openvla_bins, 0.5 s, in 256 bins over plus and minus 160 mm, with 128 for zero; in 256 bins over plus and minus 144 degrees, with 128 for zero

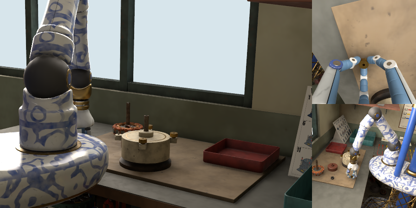R -248 161 1511, -3 98 19, 95 -3 31, 18, tips 0 -18 146, 15 8 146, -15 8 146. Base. Camera 473, 3 -98 -19

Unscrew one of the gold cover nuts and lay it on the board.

128 125 127 128 129 128 42 128 116 132 142 135 135 113 136 135 128 128 128
